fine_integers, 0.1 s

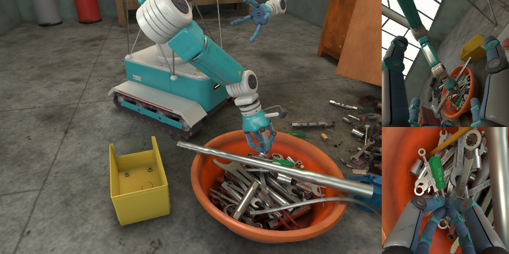R 548 -245 132, 43 4 -90, -58 -75 -31, 5, tips 0 -9 122, 6 0 122, 0 9 122, -8 0 121. L 299 90 412, -8 -99 -7, -96 10 -25, 126, tips 0 73 123, 73 0 123, 0 -73 123, -73 0 123. Camera 758 -880 646, -51 65 -56, 80 60 -3
54819,-24542,13218,-27137,10026,-5972,461,0,-923,12221,580,0,12248,0,878,12199,-841,0,12138,29882,9039,41245,10550,-14803,12952,12610,0,7274,12311,7281,0,12307,0,-7281,12307,-7281,0,12307

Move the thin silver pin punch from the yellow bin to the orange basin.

54839,-24543,12460,-27118,10038,-6001,76,0,-753,12190,299,0,12115,0,662,12084,-774,0,12106,29871,9040,41260,10539,-14809,12964,12610,0,7274,12311,7282,0,12307,0,-7282,12307,-7282,0,12307
